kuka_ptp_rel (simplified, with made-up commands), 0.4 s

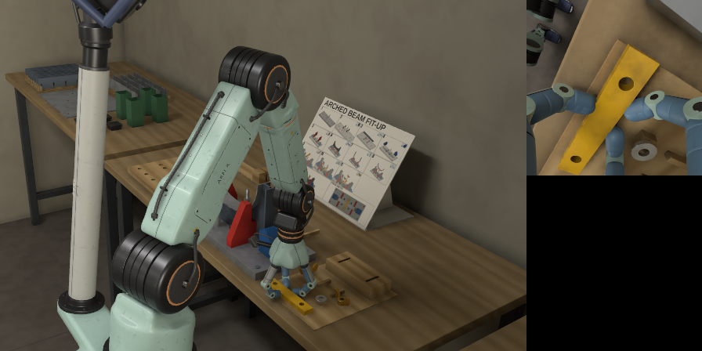R joints -19 27 123 -5 24 23, 364 135 865, -1 1 -100, 100 1 -1, 27, tips 0 -26 132, 13 11 131, -18 11 130. Torso joints 282. Base. Camera -413 -840 1706, 53 75 -40, 82 -57 4

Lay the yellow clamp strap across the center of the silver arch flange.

PTP_REL {A1 -0.08, A2 -1.82, A3 0.06, A4 0.30, A5 1.76, A6 -0.25}
GRIP(3.3)
SET_thumb({thumb_x 0.0, thumb_y 12.1, thumb_z -9.3})
SET_index({index_x -8.1, index_y -8.1, index_z -7.1})
SET_middle({middle_x 7.8, middle_y -7.5, middle_z -4.8})
